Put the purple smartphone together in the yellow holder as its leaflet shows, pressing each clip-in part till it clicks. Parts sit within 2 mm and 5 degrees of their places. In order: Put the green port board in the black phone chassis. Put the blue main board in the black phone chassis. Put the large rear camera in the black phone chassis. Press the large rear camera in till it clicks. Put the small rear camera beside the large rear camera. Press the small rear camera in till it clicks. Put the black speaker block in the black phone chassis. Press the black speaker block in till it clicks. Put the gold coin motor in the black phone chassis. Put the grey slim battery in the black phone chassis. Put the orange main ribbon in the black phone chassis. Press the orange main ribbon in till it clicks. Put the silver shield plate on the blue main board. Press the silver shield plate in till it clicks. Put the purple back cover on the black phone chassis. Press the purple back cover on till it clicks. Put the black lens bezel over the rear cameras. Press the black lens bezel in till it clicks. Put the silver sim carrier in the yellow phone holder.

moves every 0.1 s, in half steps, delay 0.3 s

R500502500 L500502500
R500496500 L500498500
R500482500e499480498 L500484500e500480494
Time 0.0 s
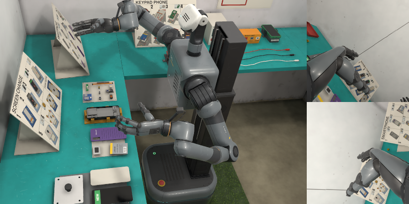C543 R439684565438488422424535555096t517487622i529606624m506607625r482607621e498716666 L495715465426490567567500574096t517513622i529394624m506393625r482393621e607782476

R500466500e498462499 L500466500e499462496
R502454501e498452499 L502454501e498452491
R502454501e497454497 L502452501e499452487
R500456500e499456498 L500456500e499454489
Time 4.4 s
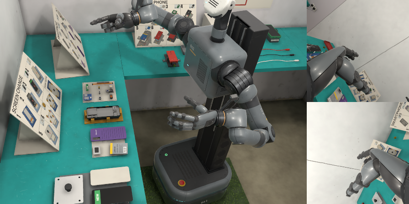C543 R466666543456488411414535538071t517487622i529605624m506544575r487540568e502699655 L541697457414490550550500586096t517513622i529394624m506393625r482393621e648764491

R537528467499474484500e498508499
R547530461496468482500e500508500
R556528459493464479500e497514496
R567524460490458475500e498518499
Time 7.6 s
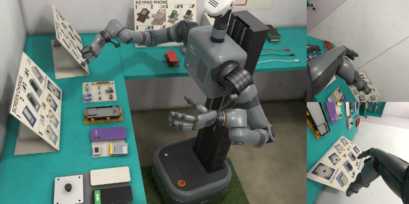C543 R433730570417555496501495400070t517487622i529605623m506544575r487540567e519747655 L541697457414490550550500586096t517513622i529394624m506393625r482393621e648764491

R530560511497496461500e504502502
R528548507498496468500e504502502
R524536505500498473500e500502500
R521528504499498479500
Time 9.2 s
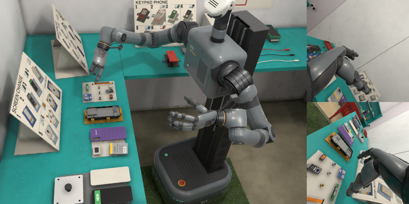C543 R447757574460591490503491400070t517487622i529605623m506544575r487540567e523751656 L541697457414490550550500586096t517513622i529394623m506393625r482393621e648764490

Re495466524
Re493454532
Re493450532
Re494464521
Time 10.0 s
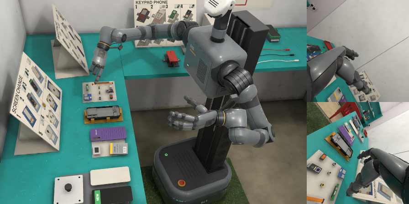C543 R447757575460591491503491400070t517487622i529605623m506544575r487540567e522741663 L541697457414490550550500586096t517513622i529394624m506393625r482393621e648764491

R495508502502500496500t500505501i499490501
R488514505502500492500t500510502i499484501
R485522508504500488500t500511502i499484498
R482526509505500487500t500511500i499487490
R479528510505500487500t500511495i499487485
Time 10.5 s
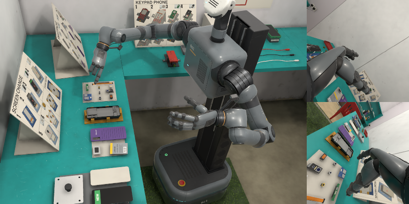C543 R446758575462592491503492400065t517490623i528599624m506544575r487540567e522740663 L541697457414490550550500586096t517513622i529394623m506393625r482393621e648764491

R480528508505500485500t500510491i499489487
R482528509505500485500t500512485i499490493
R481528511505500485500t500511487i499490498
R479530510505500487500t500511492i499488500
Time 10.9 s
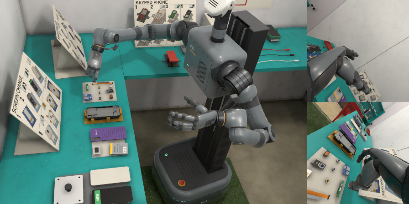C543 R443763577471596494502494400040t517505622i527579613m506544575r487540567e518740660 L541697457414490550550500586096t517513622i529394624m506393625r482393621e648764491

R479530510506500487500t500510497i499489500
R481530511507502486500t500511499i500495500
R480532508505502485500t500510500i500496500
R480534508505500487500t500508500
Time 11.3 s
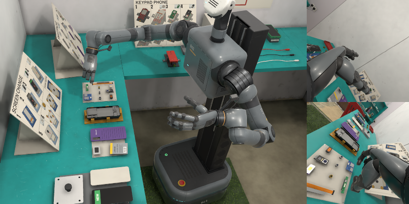C543 R439769579482598498502498400020t517518608i526566609m506544575r487540567e514739656 L541697457414490550550500586096t517513622i529394623m506393625r482393621e648764491

R479534510505500487500t500501500i500499499
R482534509505500487500t500501498i499493497m500500498r500501498
R485534508505500489500t500498500i500499500m500500499r500501500
R490534506504500493500t500502500
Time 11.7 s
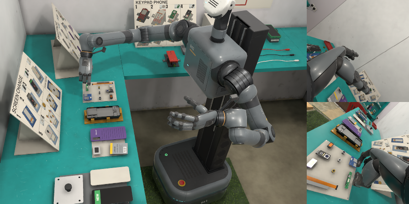C543 R435776581493600502502502400006t517529608i525561609m506544575r487540567e509739651 L541697457414490550550500586096t517513622i529394624m506393625r482393621e648764491

R495530502502500496500t501509498i500495498m500500499r500500499
R497524501t500501500i500502500m500500501r500499500
R499516502t500501501
R500510500i500505502r500500501
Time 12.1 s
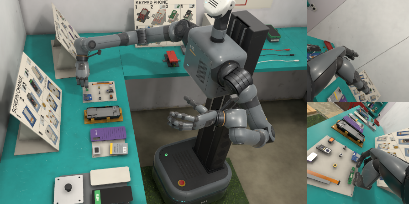C543 R432783583501600505502505400005t517529607i525559609m506544574r487541567e506739646 L541697457414490550550500586096t517513622i529394624m506393625r482393621e648764491

hold
hold
hold
hold
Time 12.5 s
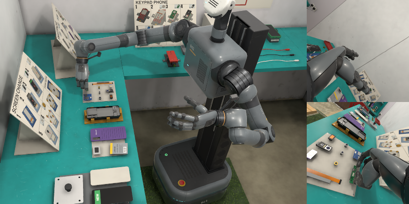C543 R432786583501600505502505400004t517532608i525560609m506544575r487540567e506740645 L541697457414490550550500586096t517513622i529394624m506393625r482393621e648764491

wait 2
R502510501
R503516499
R504516497
R501512498
R500508500
hold
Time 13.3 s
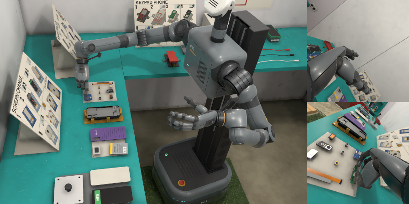C543 R432787583501600505502505400004t517532608i525561609m506544575r487540567e506741645 L541697457414490550550500586096t517513622i529394624m506393625r482393621e648764491

hold
Rt500507500i500495500
hold
R500504500i500495500
Rt500504500i500501500
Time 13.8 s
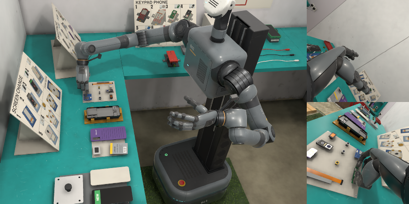C543 R433789583501600505502505400003t517532608i525561609m506544575r487540567e507741644 L541697457414490550550500586096t517513622i529394624m506393625r482393621e648764491

Rt500499499i500499499
Rt501501498i500496498m500500498r500500498
Rt500501498m500500497r500500497
hold
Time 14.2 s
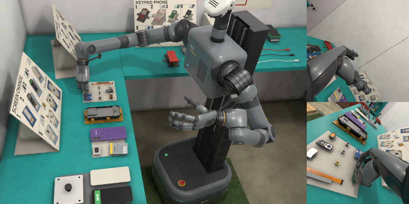C543 R433789583501600505502505400000t517538608i525557609m506544575r487540567e507741644 L541697457414490550550500586096t517513622i529394624m506393625r482393621e648764491

Rt501504498m500500497r500500497
Rm500500497r500500497
Rm500500497
R500496500m500500497r500500497
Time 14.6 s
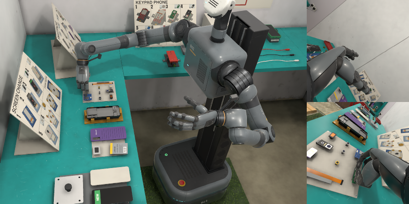C543 R433789582501600505502505400000t517537607i525556609m506544572r487540564e507742644 L541697457414490550550500586096t517513622i529394624m506393625r482393621e648764491

R500488500
R505474494m500500497r500501497
R518460482
R537458463
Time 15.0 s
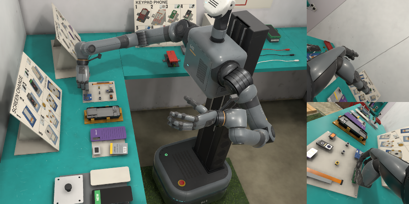C543 R433788583501600505502505400000t517537607i525556609m506544569r487541561e507741645 L541697457414490550550500586096t517513622i529394623m506393625r482393621e648764491

R556470443503500499500
R566482430
R572490424502498501500
R574496425502498501500
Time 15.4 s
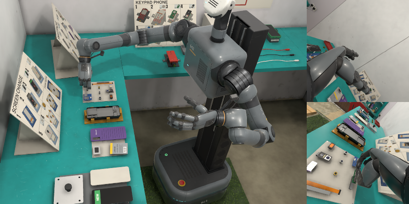C543 R438780577501600505502505400000t517537607i525556609m506544566r487541558e507740646 L541697458414490550550500586096t517513622i529394623m506393625r482393621e648764491

R574498425
R572502424501500498500
R572508424503500499500
R568514427
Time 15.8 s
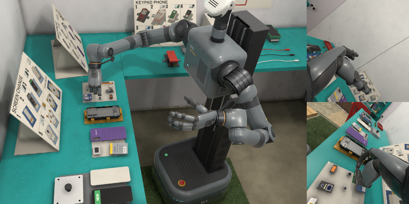C543 R454778561500600507502507400000t517537607i525556609m506544566r487541558e509743646 L541697457414490550550500586096t517513622i529394623m506393625r482393621e648764491

R566516432502498501500
R556516443
R545514455
R531514469
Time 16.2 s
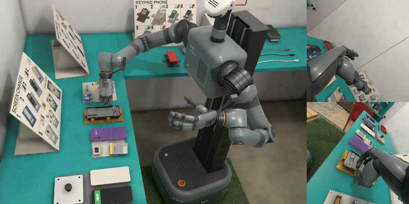C543 R469779545500600509502509400000t517537607i525556609m506544566r487541558e508747641 L541697457414490550550500586096t517513622i529394623m506393625r482393621e648764491

R516514481
R506510492
hold
R502504501
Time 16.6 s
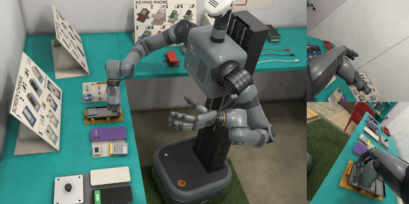C543 R478782536500600510503510401000t517537607i525556609m506544566r487541558e508750635 L541697457414490550550500586096t517513622i529394624m506393625r482393621e648764491

hold
hold
hold
hold
Ri500496498m500501499r500501499
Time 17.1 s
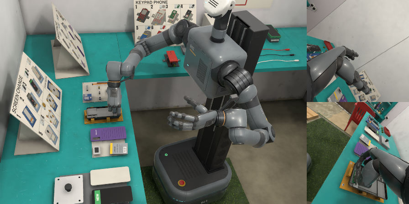C543 R478783535500600509503509400000t517537607i525556609m506544566r487541558e509751635 L541697457414490550550500586096t517513622i529394624m506393625r482393621e648764491

R500502500502500501500
hold
Rt501503499
hold
R500504500500502496500
R500506500
R500510500500502496500
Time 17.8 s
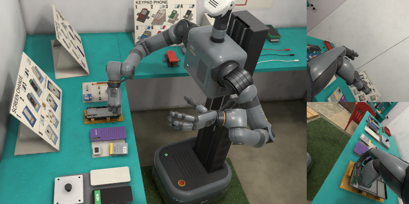C543 R478783535500599510503510401000t517537607i525556609m506545565r487542557e509751635 L541697457414490550550500586096t517513622i529394624m506393625r482393621e648764491

R502510501
R503508499
hold
hold
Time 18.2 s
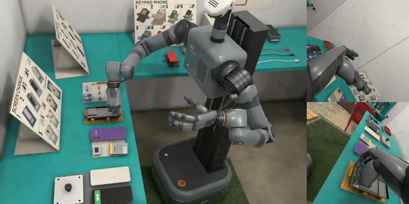C543 R478784535503599510502510401000t518536608i525556609m506545565r487542557e509751634 L541697457414490550550500586096t517513622i529394624m506393625r482393621e648764491

hold
Rt500502499i500498499
Rt500501500i500501500
Rt500499500
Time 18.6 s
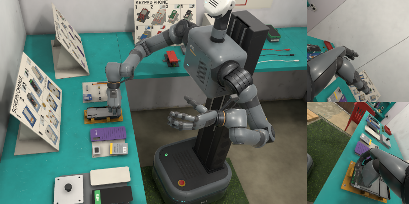C543 R479784535503599510502510401000t518536608i525555609m506545565r487542557e509752634 L541697457414490550550500586096t517513622i529394624m506393625r482393621e648764491

Rt500498500i500502500
Rt500497500i500503500
Rt500496500i500504501
Rt500498500i500505501
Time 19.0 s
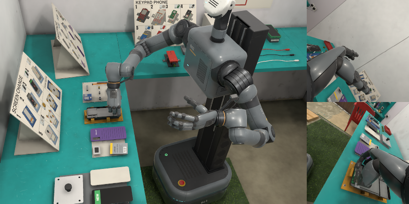C543 R479784535503599510502510401000t517536608i525555608m506545565r487542557e509752634 L541697457414490550550500586096t517513622i529394623m506393625r482393621e648764491

hold
Ri500504501
hold
hold
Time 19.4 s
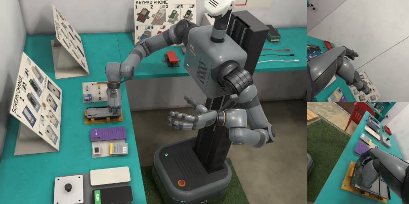C543 R479784535503599510502510401002t517532608i525558608m506545565r487542557e509752634 L541697457414490550550500586096t517513622i529394624m506393625r482393621e648764491

hold
R497492501499504502500t500495500i501507501m500499503r500499503
R493482505496506503500t500489500i501515500m500500506r500499505
R487482513492514507500t500484500i502516500m500499507r500499505
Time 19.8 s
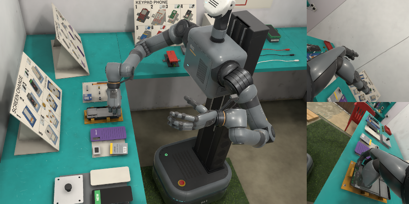C543 R479784535503599510502510401004t517532608i525561609m506545565r487542557e509752634 L541697457414490550550500586096t517513622i529394624m506393625r482393621e648764491

R479488519488522510500t500488500i501510500m500500506r500499505
R475494523485528512500m500500504r500499505
R472496524482530513500
R472498524481530515500
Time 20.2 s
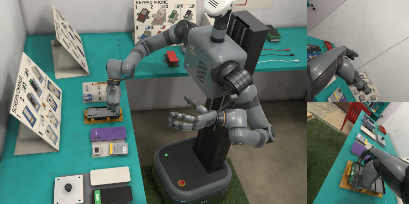C543 R476781537500600506494506400022t517520608i527575609m506544571r487541562e510752637 L541697457414490550550500586096t517513622i529394623m506393625r482393621e648764491

R472496524483530516500m500500501
R474498525484530514500
R472498524484530514500
R473498522484530514500
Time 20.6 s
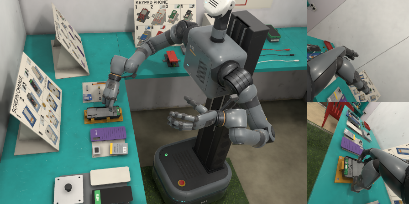C543 R470779542490599494471491405027t517517608i527577609m506544574r487540567e518755645 L541697457414490550550500586096t517513622i529394624m506393625r482393621e648764491

R472498524484530514500
R472500524485532512500
R470500523487534509500
R466502523489534504500
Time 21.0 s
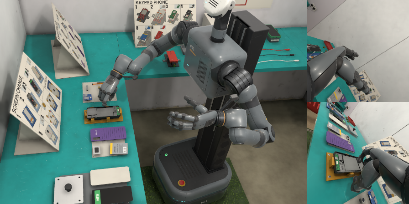C543 R463778547477596486452476416027t517517608i527577609m506544575r487540567e527760649 L541697457414490550550500586096t517513622i529394624m506393625r482393621e648764491

R463504524494536499500
R463504524497536492500
R466506523500534487500
R467506521502534483500
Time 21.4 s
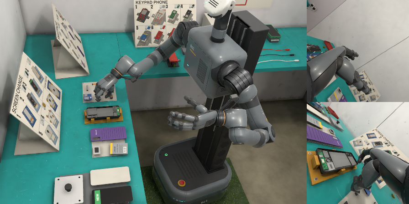C543 R456778552469594484434466433027t517517608i527577609m506544575r487540567e537766646 L541697457414490550550500586096t517513622i529394624m506393625r482393621e648764491

R467508521503532481500
R464508522503532481500
R464508522503532481500
R466506523503532481500
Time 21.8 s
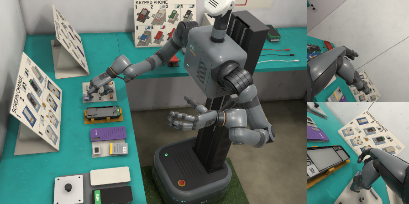C543 R449779558476597491415475453027t517517608i527577609m506544575r487540567e536770639 L541697457414490550550500586096t517513622i529394624m506393625r482393621e648764491

R466506523503532481500
R467508521502532483500
R470510519503528486500
R477520515502522487500
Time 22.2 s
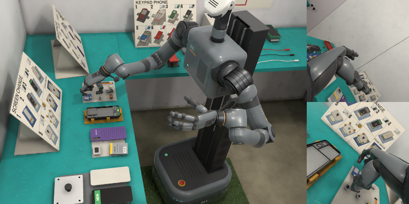C543 R442780563489599497404489475027t517517608i527577609m506544575r487540567e530769631 L541697457414490550550500586096t517513622i529394624m506393625r482393621e648764491

R483528512502516492500
R490528506502508496500
R497524501
hold
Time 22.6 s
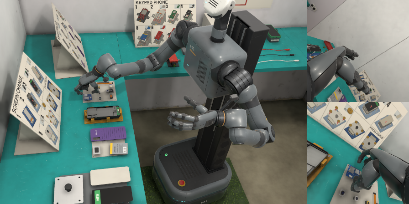C543 R436783567500600499400500493027t517517608i527577609m506544575r487540567e524768625 L541697457414490550550500586096t517513622i529394624m506393625r482393621e648764491

hold
hold
hold
hold
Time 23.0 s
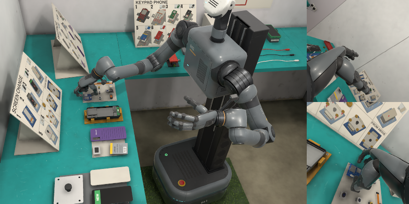C543 R435787567501600500400501496027t517517608i527577609m506544575r487540567e524768624 L541697457414490550550500586096t517513622i529394624m506393625r482393621e648764491

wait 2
R504510502
R504516504
R503518504
R502514501
R500510500
hold
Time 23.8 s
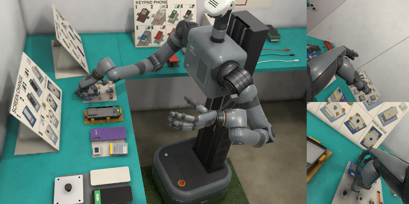C543 R436789568501600500400501495027t517517608i527577609m506544575r487540567e525769624 L541697457414490550550500586096t517513622i529394624m506393625r482393621e648764491

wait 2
Rt500505500i499495500
hold
Ri500495500
Rt500499499i500499499
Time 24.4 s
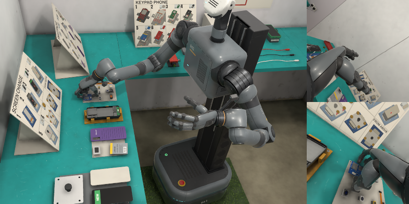C543 R436790568501600500400501495027t517517608i527577609m506544575r487540567e526769624 L541697457414490550550500586096t517513622i529394624m506393625r482393621e648764491

Rt501501499i500497499m500500499r500500499
Rt501502499i500496498m500500497r500500497
Rt501504499
Ri500496499m500500497r500500497
Rt500504500m500500497r500500497
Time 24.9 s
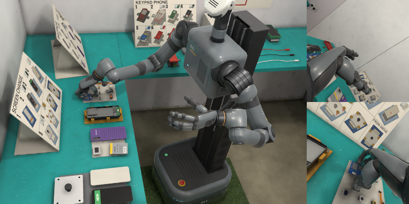C543 R436790568501600500400501495023t517519608i526573609m506544575r487540566e526769624 L541697457414490550550500586096t517513622i529394623m506393625r482393621e648764491

Rm500500497r500500497
Rm500500497r500500497
R500502500
R500496500m500500497r500501498
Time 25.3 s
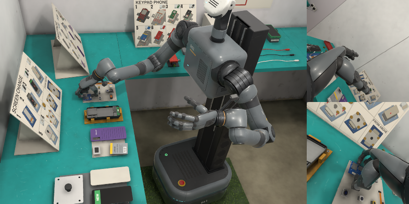C543 R436790568500600500400500495021t518520607i526571608m506544571r487540563e526769624 L541697457414490550550500586096t517513622i529394624m506393625r482393621e648764491

R501482498
R503466495t500504499i499496499m500500497
R507460477504500502500r500501499
R515464452507500504500
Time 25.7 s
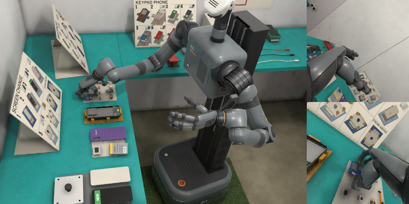C543 R436789568501600500400501496020t517521608i526571608m506544568r487541560e526769624 L541697457414490550550500586096t517513622i529394624m506393625r482393621e648764491

R523474431509502505500e477488461
R528486418511502505500
R529498416511502505500
R527506424509500505500
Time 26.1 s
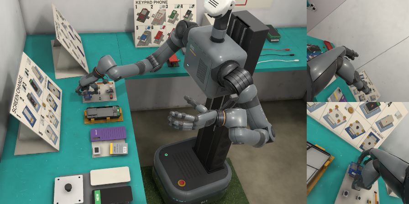C543 R438781563499600502400499496020t517521608i526571609m506544565r487542558e523768621 L541697458414490550550500586096t517513622i529394624m506393625r482393621e648764491

R521510437507500504500
R516512450505500503500
R513514466504500502500
R507514481
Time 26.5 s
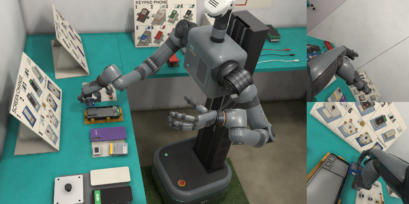C543 R444780545496599510400496497019t517521608i526571609m506544565r487542558e520766610 L541697457414490550550500586096t517513622i529394624m506393625r482393621e648764491

R502512492
R500506500500500500500
hold
hold
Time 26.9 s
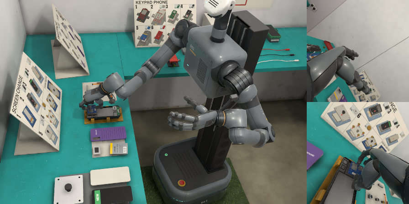C543 R446782537494599513400495497019t517521608i526571609m506544565r487542558e519765604 L541697457414490550550500586096t517513622i529394624m506393625r482393621e648764491

R500502500
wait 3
R500502500499502502500
R500504500497504501500
R500504500494504499500
R500504500493504501500
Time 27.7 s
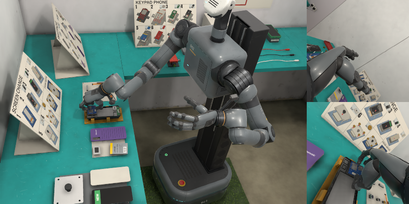C543 R446783537494599513400495497019t517521608i526571609m506544565r487542558e519765604 L541697457414490550550500586096t517513622i529394624m506393625r482393621e648764491

R503508499
R503510499
R501510498498500499500
R502506496
